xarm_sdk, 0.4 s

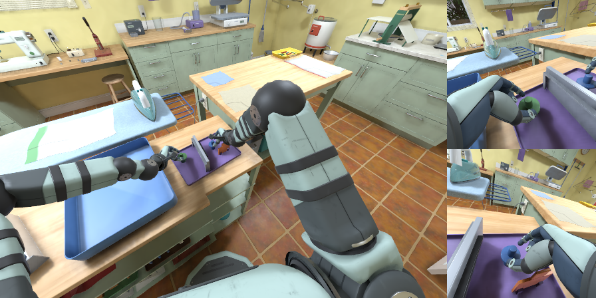R 631 -98 877, 21 48 -85, 95 -30 7, 21, tips 12 16 105, 13 63 105, 5 36 63, -8 33 56. L 586 72 876, 25 -61 -75, -95 -31 -6, 21, tips 13 -16 104, 13 -63 105, 5 -37 63, -8 -34 55. Base. Head -14 49. Camera 131 -18 1405, 63 -16 -76, -24 -97 0
right.set_servo_cartesian([630.6, -98.1, 877.0, 175.4, -31.3, 75.0])
right.set_gripper_position(221)
right.move_thumb(12.5, 16.0, 104.7)
right.move_index(12.7, 62.6, 105.5)
right.move_middle(4.9, 36.5, 62.5)
right.move_ring(-8.3, 33.4, 55.5)
left.set_servo_cartesian([586.0, 72.4, 875.9, -175.3, -40.8, -75.0])
left.set_gripper_position(219)
left.move_thumb(13.0, -16.3, 104.3)
left.move_index(12.6, -62.6, 105.5)
left.move_middle(5.0, -36.6, 62.5)
left.move_ring(-8.4, -34.2, 55.5)
base.move(0.0, 0.0, 0.0)
head.move(-14.0, 49.1)

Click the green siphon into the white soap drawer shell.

right.set_servo_cartesian([630.6, -95.8, 872.6, 175.4, -31.2, 75.0])
right.set_gripper_position(201)
right.move_thumb(14.4, 20.1, 104.7)
right.move_index(14.6, 60.7, 105.5)
right.move_middle(4.9, 36.5, 62.2)
right.move_ring(-8.3, 33.3, 55.5)
left.set_servo_cartesian([587.0, 70.7, 872.5, -175.2, -40.9, -75.1])
left.set_gripper_position(217)
left.move_thumb(13.0, -16.1, 104.3)
left.move_index(12.6, -62.0, 105.2)
left.move_middle(4.9, -36.6, 62.2)
left.move_ring(-8.4, -34.0, 55.3)
base.move(-0.1, 0.1, 0.0)
head.move(-13.9, 49.0)
